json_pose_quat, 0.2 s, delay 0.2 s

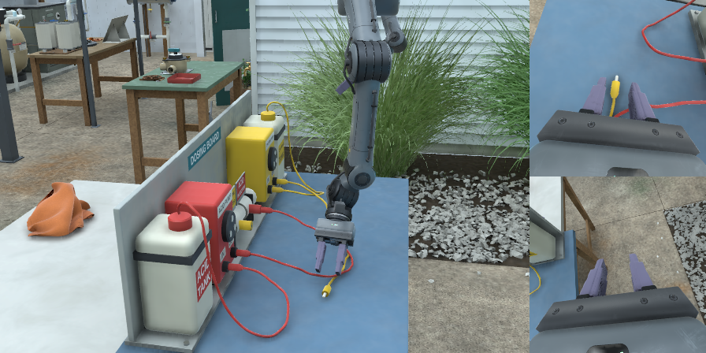R 128 -446 277, 71 -3 -70, -4 -100 0, 40. L 40 629 63, 8 74 -67, 99 -11 -1, 40. Base. Camera -110 1948 810, 21 -91 -35, -97 -22 -2
{"right": {"position": [0.128, -0.446, 0.277], "rotation": [0.007, 0.922, -0.018, 0.386], "gripper": 0.040}, "left": {"position": [0.040, 0.629, 0.063], "rotation": [0.274, -0.681, -0.609, -0.302], "gripper": 0.040}, "base": [0.000, 0.000, 0.000]}

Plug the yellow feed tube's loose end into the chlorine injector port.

{"right": {"position": [0.128, -0.445, 0.277], "rotation": [0.007, 0.923, -0.017, 0.385]}, "left": {"position": [0.041, 0.642, 0.039], "rotation": [0.271, -0.682, -0.610, -0.300], "gripper": 0.028}}
